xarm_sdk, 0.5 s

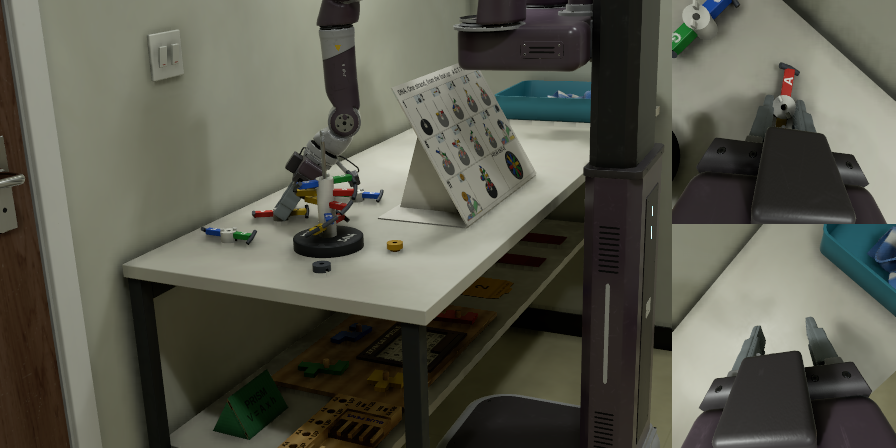R 276 -559 1004, 46 -37 -80, -63 -78 0, 60. L 471 281 820, 53 29 -80, 48 -88 0, 30. Base. Camera -517 1851 1350, 46 -84 -29, -88 -47 -6
right.set_servo_cartesian([276.3, -558.9, 1004.1, 179.9, -36.4, -38.9])
right.set_gripper_position(540)
left.set_servo_cartesian([471.2, 280.7, 819.6, -179.6, -37.3, 28.3])
left.set_gripper_position(272)
base.move(0.0, 0.0, 0.0)

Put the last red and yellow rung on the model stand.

right.set_servo_cartesian([276.3, -559.0, 1004.0, 179.9, -36.5, -38.9])
left.set_servo_cartesian([471.3, 282.0, 834.1, -180.1, -37.4, 29.1])
left.set_gripper_position(0)
base.move(0.2, 0.1, 0.0)
